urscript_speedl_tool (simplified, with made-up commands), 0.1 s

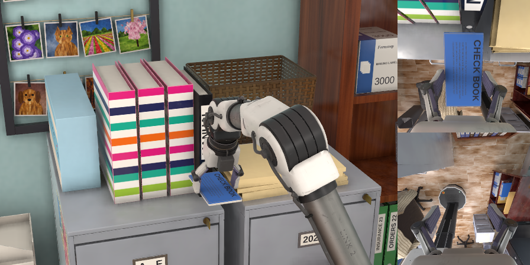R 652 790 1548, 0 100 0, 96 0 28, 96. L 33 678 1393, -11 94 34, 96 1 27, 79. Camera 761, 0 36 93, 100 1 0

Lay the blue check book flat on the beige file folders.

right: speedl(in_tool([-0.012, 0.000, -0.005, 0.00, 0.00, 0.00]), a=5)
right: rq_move(0)
left: speedl(in_tool([0.024, 0.219, -0.028, 0.00, 0.00, 0.00]), a=5)
left: rq_move(60)
